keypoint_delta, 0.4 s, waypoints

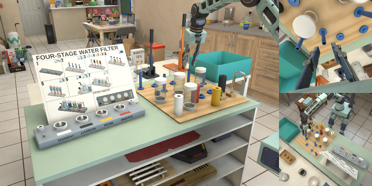R 264 340 1203, -7 96 26, -97 -1 -25, 40. Base. Camera 483, -1 39 92, 100 2 0

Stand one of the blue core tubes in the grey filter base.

R502550500501500498501500498
